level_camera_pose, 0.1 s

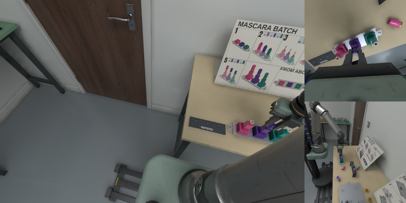R 453 508 215, 0 100 0, 84 1 -55, 17. Base. Camera 1458, 0 85 53, 100 0 0
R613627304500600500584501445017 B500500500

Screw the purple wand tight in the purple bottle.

R613627304500600500584501446032
